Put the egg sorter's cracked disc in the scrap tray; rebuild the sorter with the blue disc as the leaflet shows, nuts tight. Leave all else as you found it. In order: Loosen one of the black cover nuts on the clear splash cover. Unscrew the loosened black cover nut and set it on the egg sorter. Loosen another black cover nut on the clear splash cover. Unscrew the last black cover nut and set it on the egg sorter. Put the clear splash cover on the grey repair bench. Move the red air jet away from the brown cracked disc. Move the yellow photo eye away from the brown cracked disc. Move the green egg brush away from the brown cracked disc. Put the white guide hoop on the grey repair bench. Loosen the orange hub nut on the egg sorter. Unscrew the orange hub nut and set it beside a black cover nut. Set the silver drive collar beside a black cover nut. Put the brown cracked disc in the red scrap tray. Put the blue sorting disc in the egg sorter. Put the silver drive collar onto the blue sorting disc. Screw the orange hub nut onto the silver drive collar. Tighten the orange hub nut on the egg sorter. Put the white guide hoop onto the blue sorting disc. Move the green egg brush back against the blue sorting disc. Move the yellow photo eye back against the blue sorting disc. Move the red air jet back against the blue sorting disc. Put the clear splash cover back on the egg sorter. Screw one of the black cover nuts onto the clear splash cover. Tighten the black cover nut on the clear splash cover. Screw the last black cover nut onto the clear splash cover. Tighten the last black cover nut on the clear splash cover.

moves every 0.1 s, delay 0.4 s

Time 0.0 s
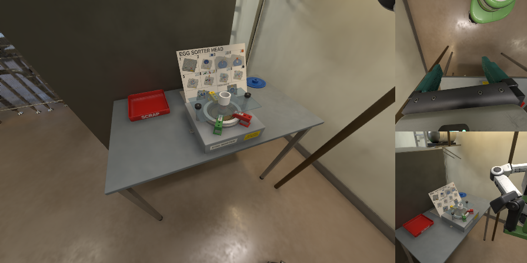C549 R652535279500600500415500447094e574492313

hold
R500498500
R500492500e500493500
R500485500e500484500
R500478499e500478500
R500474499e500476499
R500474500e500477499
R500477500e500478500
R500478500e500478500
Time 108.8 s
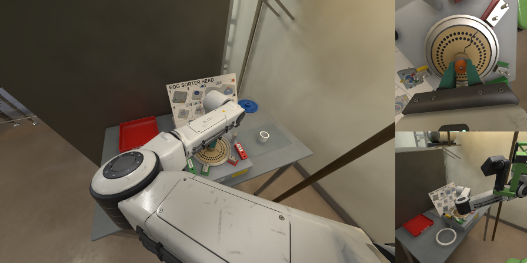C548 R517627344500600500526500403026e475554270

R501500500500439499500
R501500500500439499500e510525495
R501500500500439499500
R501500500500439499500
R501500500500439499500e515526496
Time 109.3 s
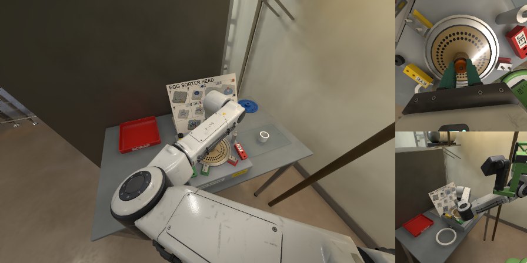C548 R517627344500600500598500480026e478566267

R501500500500439500500
R501500500500439500500
R500500500500439499500
R500500500500439500500
R500500500500443500513
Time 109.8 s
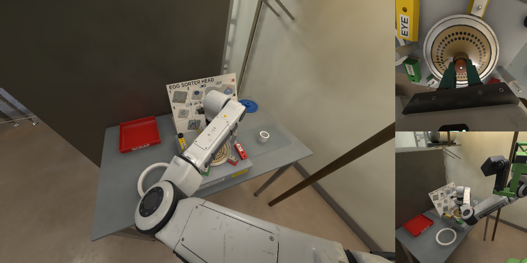C548 R517627344500600500561500579026e484578265

R501500500500463500500
hold
hold
hold
R500499500
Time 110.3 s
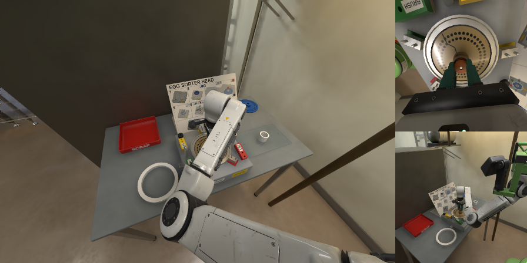C548 R517627344500600500461500592026e493590264

hold
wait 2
R500500500500522500500e484483499
R500500500500544500500
R499499499500555500500
R501500500500557499500
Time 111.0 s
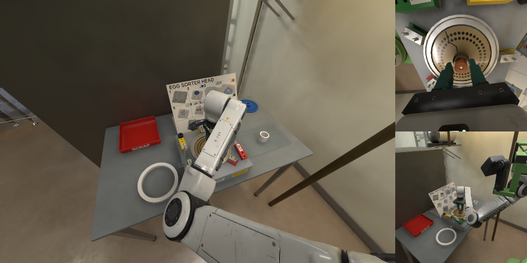C548 R517627344500600500457500590039e495591264

R500499500501558499500
R499499500501558500500
R500499499500558500500
R500499500500558500500
R500499500500558500500
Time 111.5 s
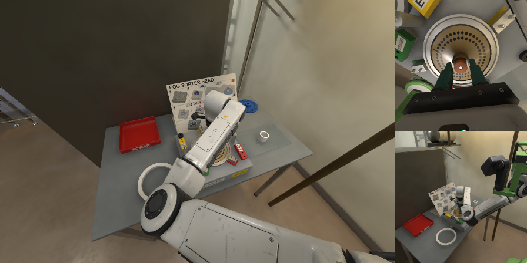C548 R517627344500600500537500593039e486581265

R500500500500558500500
R500500500500558500500e493482503
R500499500500558499500
R500499500500558499500
R500500500500558500500
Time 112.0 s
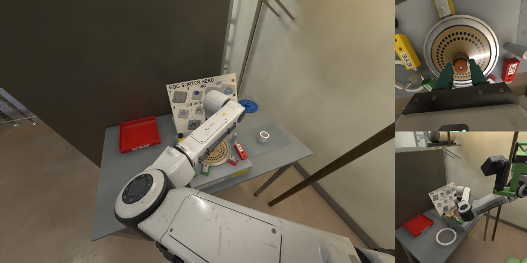C548 R517627344499600500599501513039e479568267

R501500500501558500500
R501499499500558500500e496483503
R500499499500557500500
R500499500500557500500
R500500500500558500500
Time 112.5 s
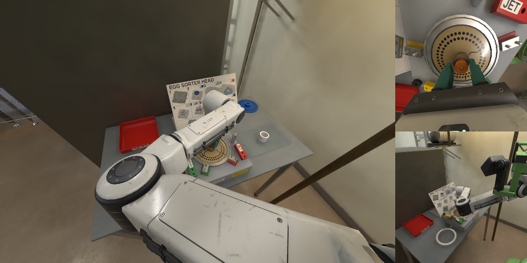C548 R517627344500600500560500420039e475557270

R500499500500558500500
R500500500500558500500e499486504
R500499500500558500500
R500500500500558500500
R500499500500558500500
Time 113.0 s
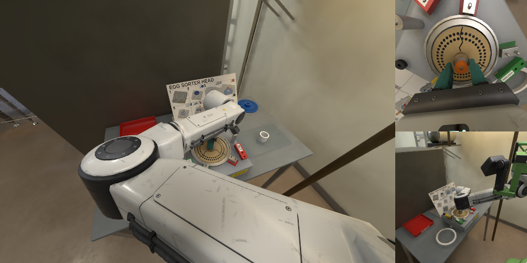C548 R517627344500600500460500409039e474547272

R500500500500558500500e501487505
R500499500500555500460
R500499499500537500500
R500499500
hold
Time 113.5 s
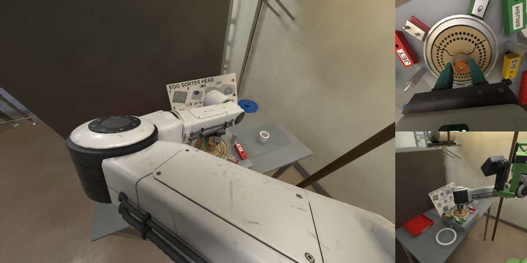C548 R517627344500600500400500490039e474539275

R500500500500500500500
hold
hold
hold
hold
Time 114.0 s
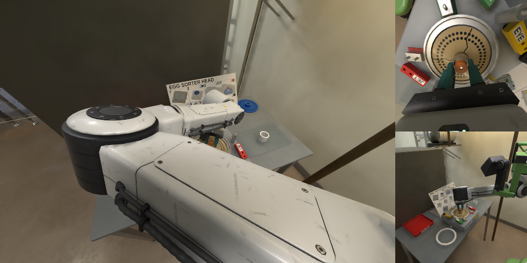C548 R517627344500600500406500533028e474535276

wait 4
R500500499
hold
hold
R500500499500476500500
R500500499500452500500e499515495
R500500499500441500500
R501500499500440500500
R501500499500439499500
R501500499500439499500
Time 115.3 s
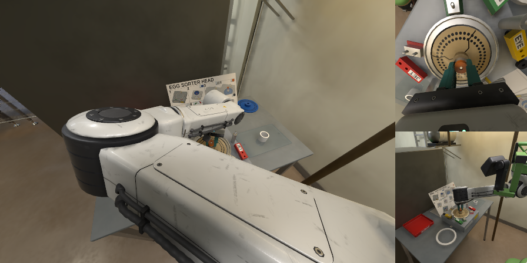C548 R517627344500600500401500511027e474536276

R500500499500440499500
R500500499500440499500e501520493
R500500499500440499500
R501500499500440499500
R501500499500440500500
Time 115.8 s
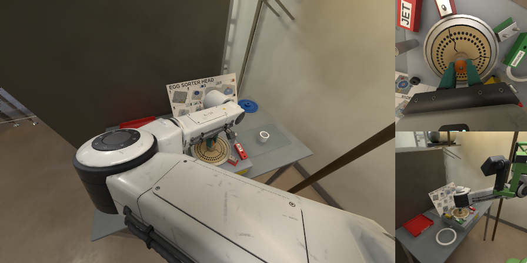C548 R517627344500600500444500417027e474544273

R501500499500439500500e504521495
R500500499500439499500
R500500499500440499500
R500500499500440500500
R501500499500440499500e508525494
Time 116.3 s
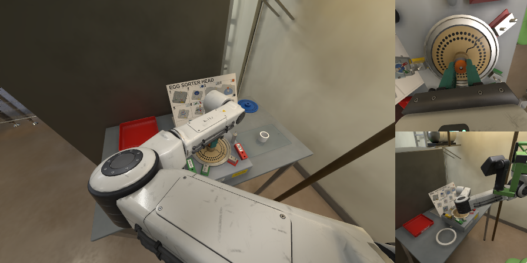C548 R517627344500600500547500412027e475553270

R501500499500440499500
R500500499500440499500
R500500499500439499500
R500500499500439499500
R500500499500440500500e514526496
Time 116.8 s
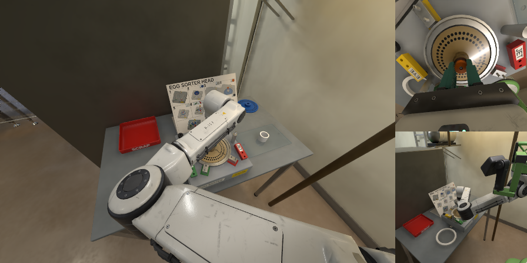C548 R517627344499600500600501501027e477564267

R500500499500440500500
R500500499500440499500
R500500499500444499500
R500498499500464500500
R500497499500486500500e500500501
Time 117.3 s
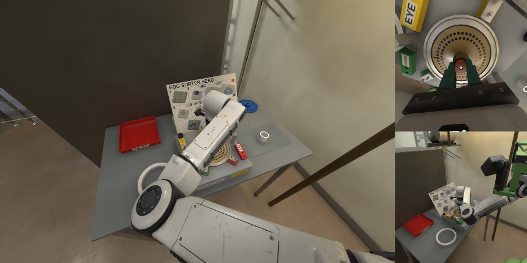C548 R517627344500600500545500589027e483576265

R500497499
hold
hold
R500489500e492487503
R500481502500502500500e485475507
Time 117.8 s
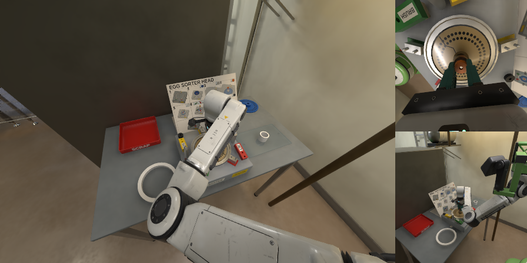C548 R517626344500600500481500598027e488584264

R502481510500510500500e482463515
R503489521500521500500e489464523
R504497537500536500500
R506506548500548500500
R507514553500553500500
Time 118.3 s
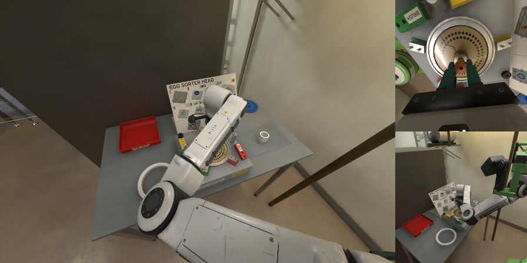C548 R517621344500600500484500599027e485579266

R506519552501551500500
R505524543502542499500
R504527532502531500500
R502525517501517500500
R501519506
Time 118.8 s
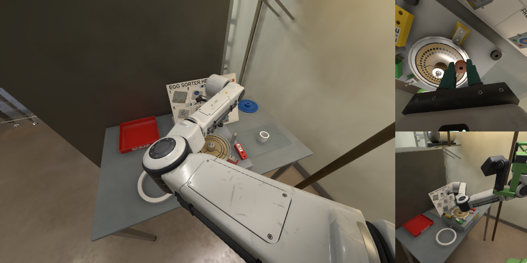C548 R520624366500600499556501583027e487563285

R500513500501501500500
R500509499500500500513
R500504499500500500500
hold
hold
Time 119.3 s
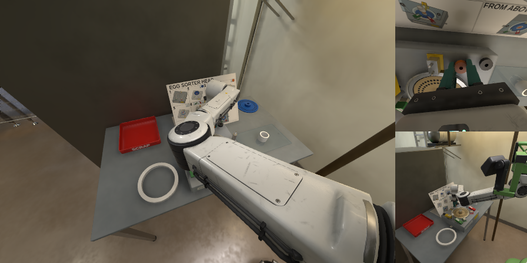C548 R522635378500600500582500557027e497562296

hold
hold
hold
hold
R500489500
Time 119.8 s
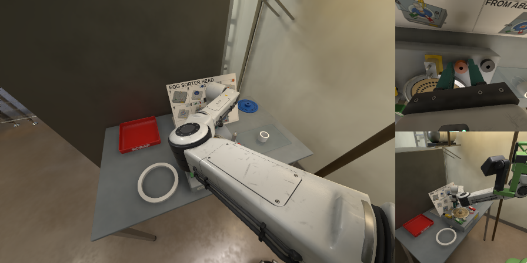C548 R522637378500600500582500557039e498563296

R499477498500501500507
R498468489500503500500
R497467477500505500500
R496472462500508500500
R494480452500511500500
R494490446499512500500
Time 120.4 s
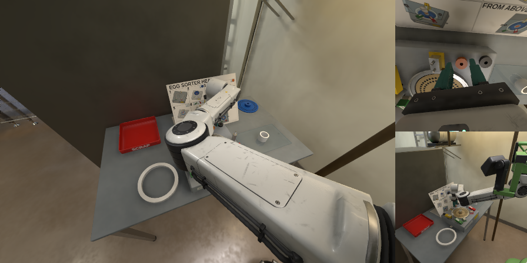C548 R521631377500600500583500556040e496561296

R494499446499512500500e476507457
R495511457499509500500
R497521470499507500500
R499523484
R500518494
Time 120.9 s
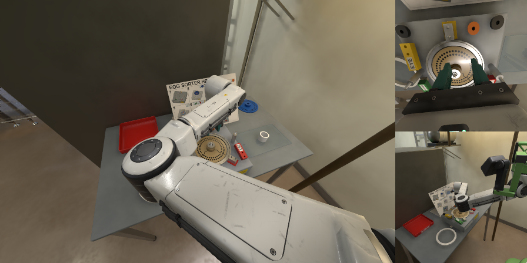C548 R518620355500600501591500541047e481558280

R500512499
R500508500
R500504500
hold
hold
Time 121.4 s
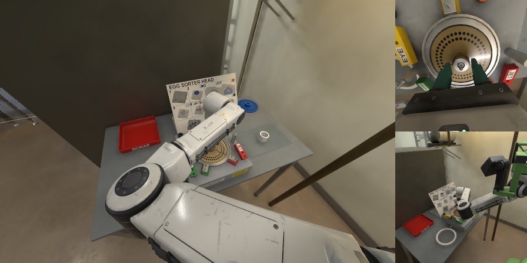C548 R517629344500600500594500533047e477563268

R500499500500500500460
R500499500500500500460
R500500500500500500460
hold
R500500500500500500460
R500499500500500500464
hold
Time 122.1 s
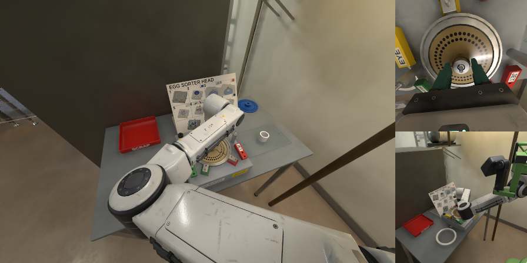C548 R517631344500600500594500533047e477564268

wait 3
R501494500
R501488500
R500478500
R498472501
R492474506500502500500
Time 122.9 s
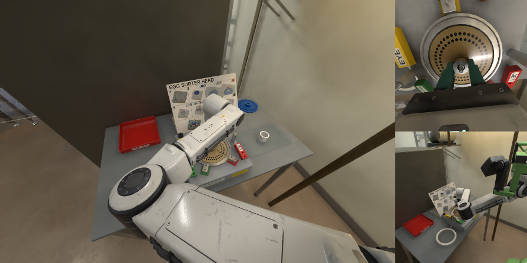C548 R517631344500600500594500533035e477564268

R484482515500505500500
R473494526500509500500
R465506533500511500500
R461515536500511500500
R462521535501511500500
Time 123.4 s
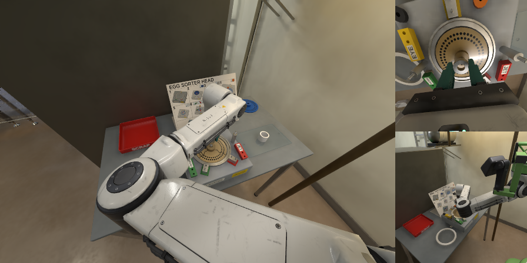C548 R516620345500600500595500532035e476558269

R468526529501510500500
R477529521501507501500
R487526512501504501500
R496521504
R500514500
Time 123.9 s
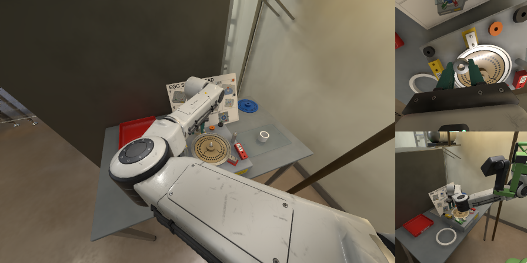C548 R499624361501600499599500514035e479554278

R501508500500500500512
R500504500
hold
hold
hold
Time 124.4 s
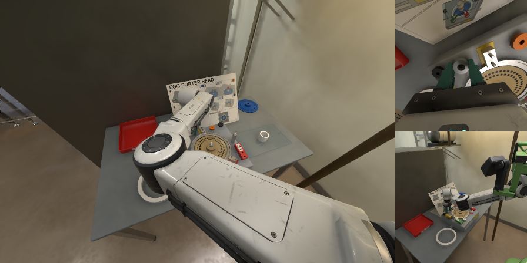C548 R492636367500600500600500507035e484559283

hold
hold
hold
R500495500
R500489500
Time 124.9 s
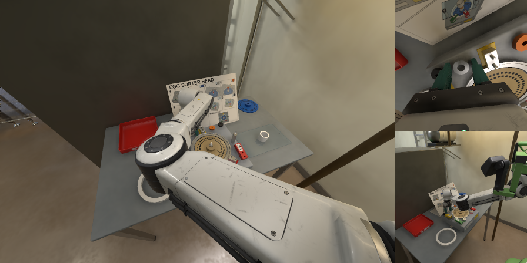C548 R492637367500600500600500508047e485559284

R500481500
R501475498501499500512
R508471493503495501500e488492485
R517472485506490501500e484498474
R527479476510484502500e483508464
R534488468513479504500e486518459
R539498465514477505500
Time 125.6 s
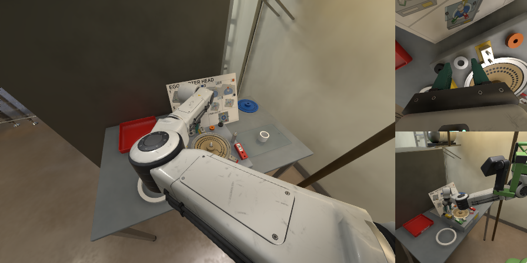C548 R493630367500600501600500508047e483556283

R538506466514477505500
R531515471512481505500
R523522479508486504500
R513525489504492503500
R505523496
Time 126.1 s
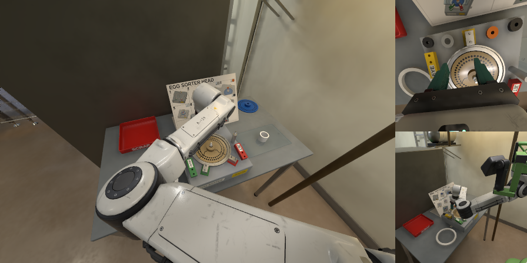C548 R507621354491598519593501537059e475562265

R500516499
R500510499500500500460
R500505500500500500460
R500502500500500500460
hold
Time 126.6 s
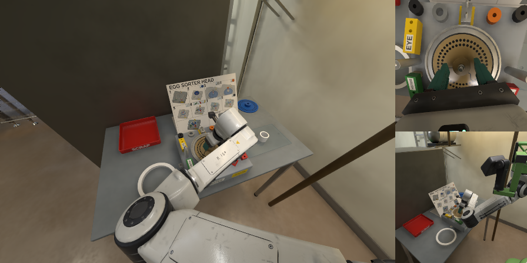C548 R516631345480594528582500557059e479575258

R500499499500500500460
R500499500500500500460
R500499500500500500490
R500499500500500500490
R501499500500500500490
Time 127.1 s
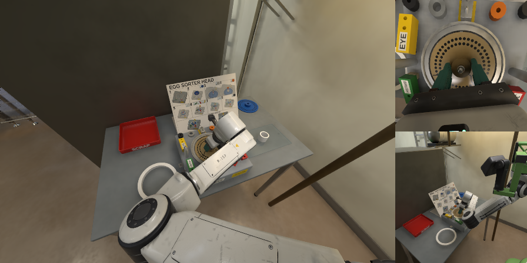C548 R516634345480594529582500557042e480576257

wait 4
R500496499
R500492499
R500485500
R500477500
R500467500
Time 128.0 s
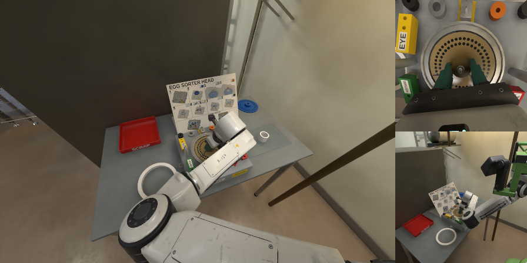C548 R517634345480594528582500557042e480576258

R498460500
R490456499
R479457497
R463466495500498500500
R452477494
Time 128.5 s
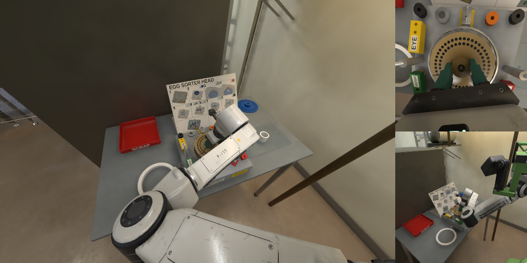C548 R517625345480594529582500557042e478572259

R445487493500498500500
R444493493500497500500
R443499493500497500500
R444502493500497500500
R444505493
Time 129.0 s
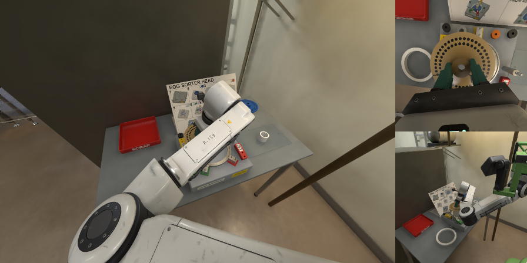C548 R502606343480594528581500558042e471562253

R444508493500498501500
R444511493501497501500
R445513493501497500500
R447515493500497500500
R448517493
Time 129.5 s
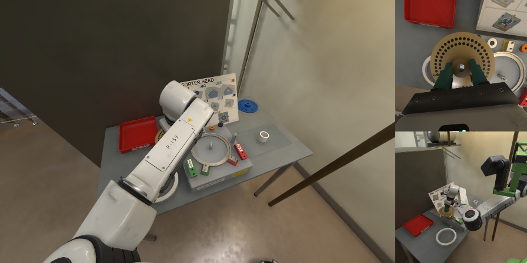C548 R473606340479594527579500562042e468558240

R448521494500498501500
R449524494501497501500
R453529494
R457533495500498500500
R466535496
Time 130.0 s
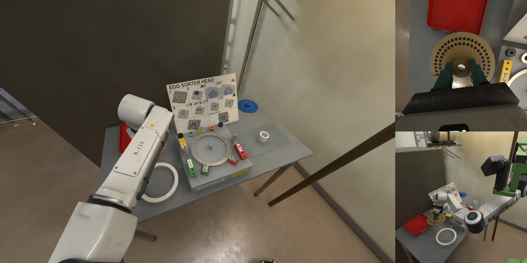C548 R444614336478594526576500565042e468558236

R476534498500499501500
R487528498500499501500
R496519500
R500509500
R501503501
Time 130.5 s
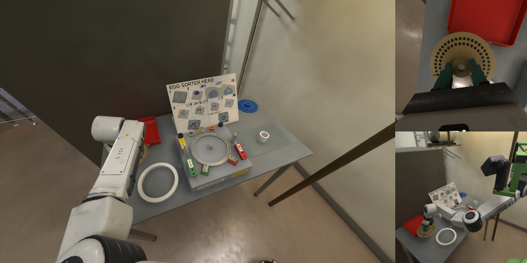C548 R419630334477594525573499568042e469562242

hold
hold
hold
hold
B501499500
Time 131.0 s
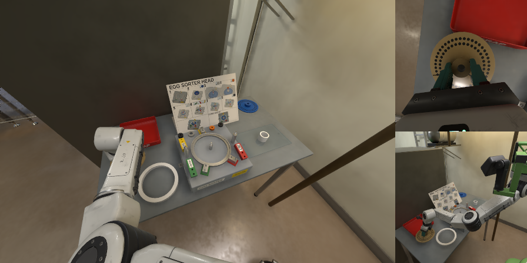C548 R416639333476594525573500569042e471565245

B506497500
B512494500
B517491500
B522488500
B527486500
B531484500
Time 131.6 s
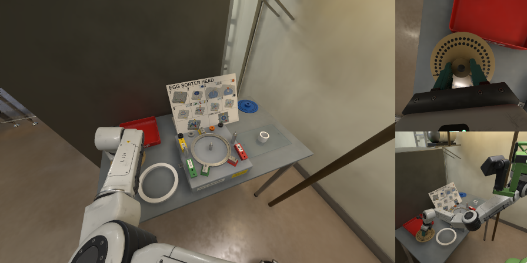C548 R416639334476594525573500569042e471566246

B533482500
B535481500
B536481500
B535481500
B534482500
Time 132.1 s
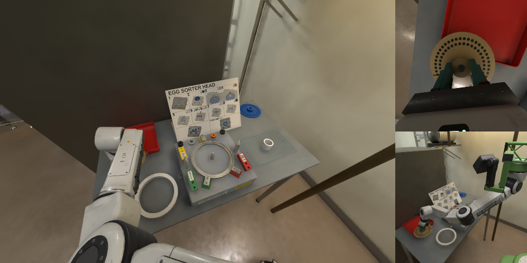C549 R418641333476594525572500569042e474567246

B531484500
B527485500
B523488500
B518491500
B512494500
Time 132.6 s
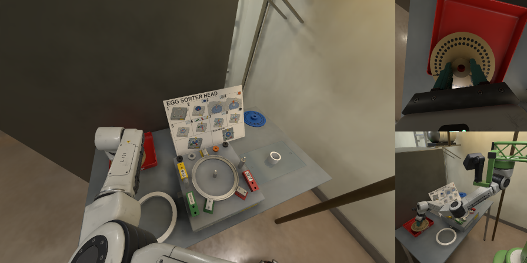C548 R416640334476594525573500569042e471566247

R501498499
hold
hold
hold
hold
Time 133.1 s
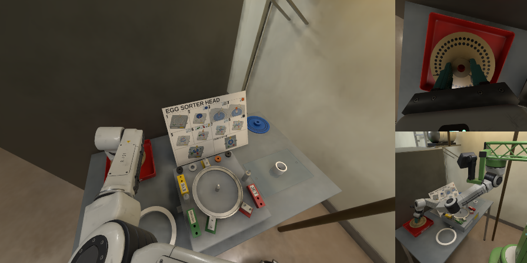C548 R415637335476594525572500569042e471563247

hold
R500508500
R500516500
R501522500
R501522499
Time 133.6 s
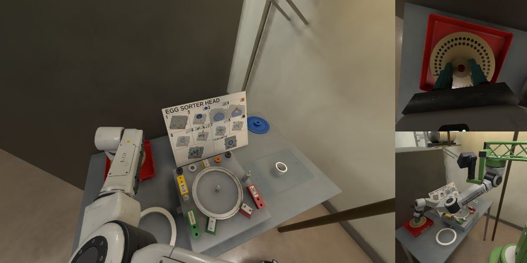C548 R415637334476594525572500569042e471563247

R501519500
R500513500500500500517
R500506499
R500501499
hold
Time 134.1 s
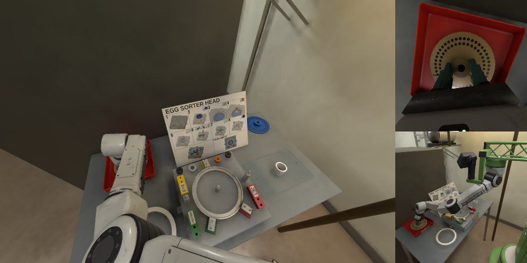C548 R415646334476594525572500569042e473567249

hold
hold
hold
hold
hold
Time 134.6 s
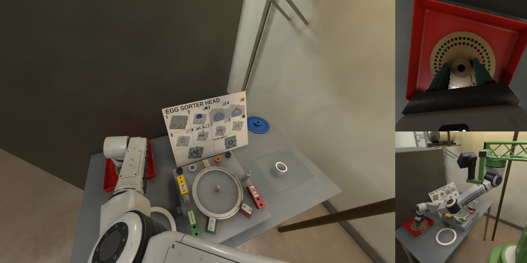C548 R415649334476594525572500569059e474569251

hold
R500499501
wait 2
R500500500
hold
R500498500
R500486500
R501472500
R507459498500501500500
R515451497500502500500
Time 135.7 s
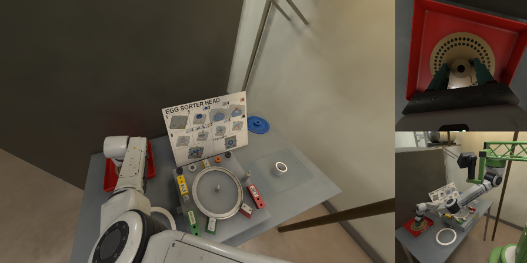C548 R415649334476594525572500569059e474569251

R525450495500503500500
R533455495500504500500
R540460494500505500500
R544463495500506499500
R548467495499507499500
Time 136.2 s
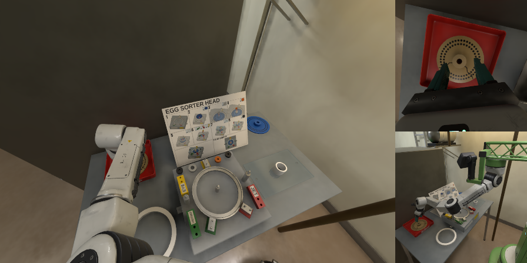C548 R419630334476594525573500568059e470563244

R550469496499507499500
R551472497500507499500
R551473499500507499500
R553475500499507500500
R554477502499507500500
